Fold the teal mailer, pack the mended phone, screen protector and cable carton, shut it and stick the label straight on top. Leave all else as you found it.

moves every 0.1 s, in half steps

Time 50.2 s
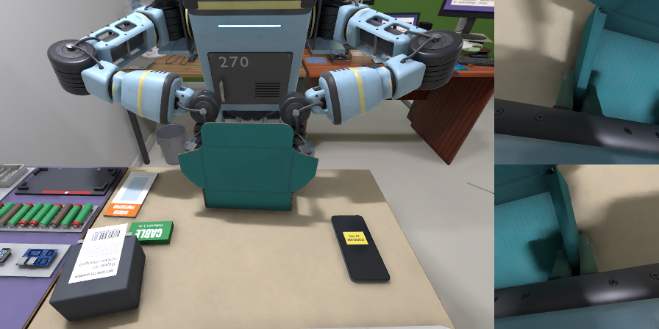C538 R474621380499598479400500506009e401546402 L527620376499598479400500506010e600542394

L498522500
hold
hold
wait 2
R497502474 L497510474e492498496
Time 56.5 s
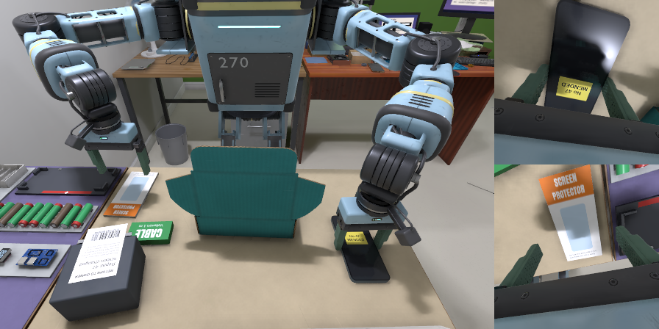C538 R421604376500600500400500507106e368535432 L559622332500600500400500498076e599543394

L498414508500506500500
L493404532500518500500
R500500502 L486424565500534498500e545452520
L481436581500546498500e547456526
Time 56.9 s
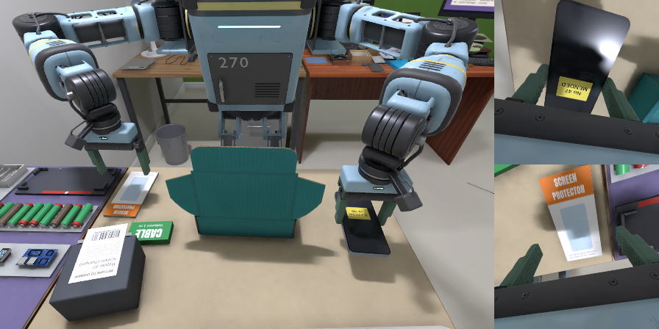C538 R421604376500600500400500507106e368535432 L558605339501600499401501512076e606534397

L479444587500552498500e543464526
L477448589500552500500e539472527
L471452589502554500500e531474523
L457454578500558498500e508476508
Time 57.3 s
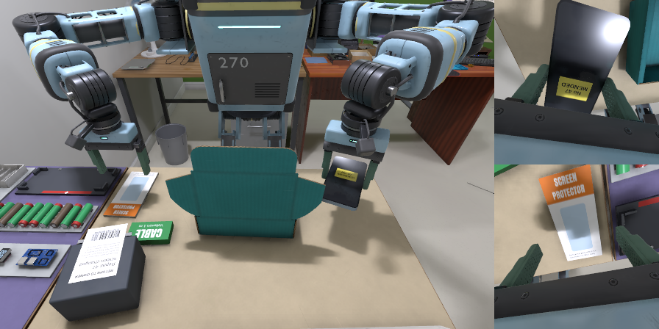C538 R421604376500600500400500507106e368534432 L552594358501600498413502549076e615527402

L440468562500562498500e484480491
L421484535500562498500
L410496509500558498500
L406510494500554498500
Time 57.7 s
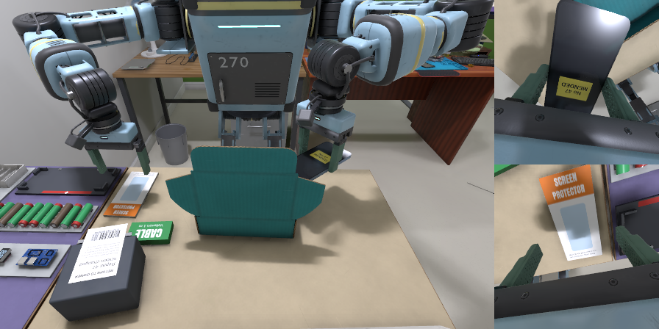C538 R421604376500600500400500507106e368534432 L537590366501600497442503582076e607525397

L403514484498550500500
L403516480498548500500e411506463
L403516480498548498500e411508469
L405514480498548498500e409510475
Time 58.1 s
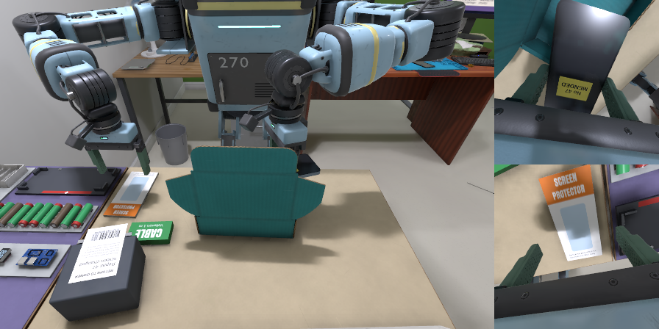C538 R421604376500600500400500507106e368535432 L516593362501600496476504597076e588527389

L409518481498546500500e413512481
L425532479498538500500
L447544478500526500500
L471530485500514500500
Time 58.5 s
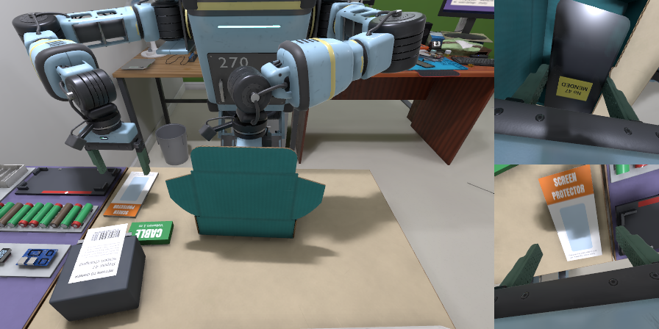C538 R421604376500600500400500507106e368535432 L500600358500600495504505600076e571532386

L492510494
hold
hold
L502500500
